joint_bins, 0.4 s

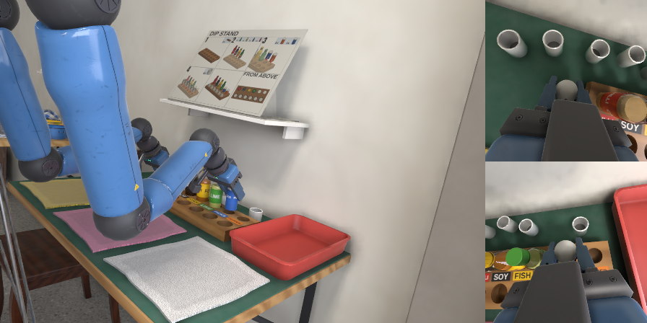R joints -22 16 100 -14 -73 17, 644 -39 94, 71 5 -70, 7 -100 0, 37. L joints 9 14 99 2 -75 -4, 641 295 50, 61 6 -79, 9 -100 -1, 36. Torso joints 637. Base. Camera -108 -700 384, 74 64 -19, 67 -73 15

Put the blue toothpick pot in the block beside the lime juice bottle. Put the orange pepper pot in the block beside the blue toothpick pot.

127 126 127 127 131 130 90 128 128 128 128 128 128 89 128 128 128 128
